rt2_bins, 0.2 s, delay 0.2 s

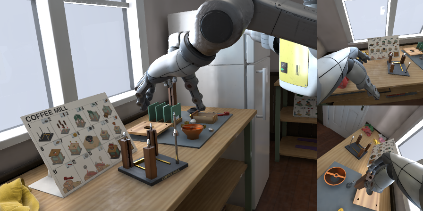R 549 -334 260, -1 0 -100, 60 80 -1, 22, tips 15 30 134, 25 68 135, 6 69 135, -12 47 60. L 582 418 342, -9 -51 -86, -94 33 -10, 104, tips 9 10 133, 25 -112 135, 6 -113 135, -11 -113 131. Base. Camera 612 1021 473, 1 -97 -23, -100 1 -8

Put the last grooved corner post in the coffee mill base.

0 130 168 130 128 128 124 236 128 128 128 128 128 128 128 128 128 128 128 128 128 128 128 128 128 128 0 128 128 128 128 128 128 128 128 128 128 128 128 128 128 128
